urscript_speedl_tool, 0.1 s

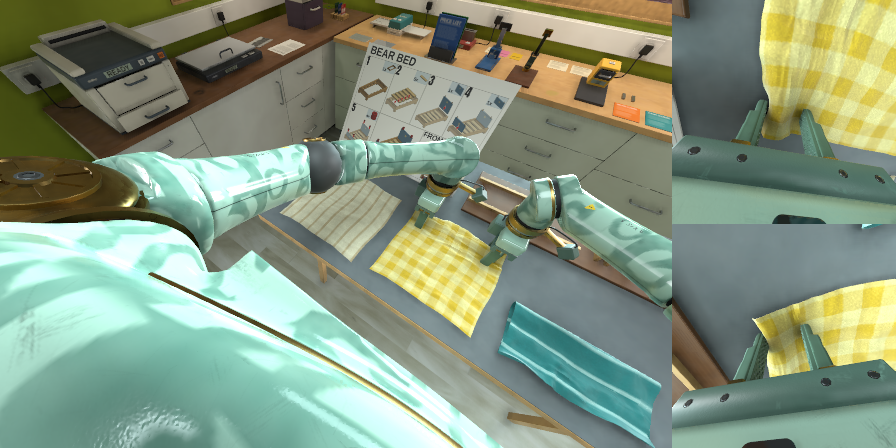R 385 532 269, 0 100 -1, -62 -1 -79, 43. L 241 532 379, -1 100 -1, -61 -2 -80, 42. Base. Head 37 56. Camera 545, 0 83 56, 100 0 0

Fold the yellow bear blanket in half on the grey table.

speedl(in_tool([-0.001, 0.000, 0.005, 0.03, 0.00, 0.00]), a=5) # right
rq_move(160) # right
speedl(in_tool([-0.001, -0.004, -0.005, 0.00, -0.04, 0.01]), a=5) # left
rq_move(164) # left
set_base([0.000, 0.000, 0.00])
set_head([0.00, 0.00])
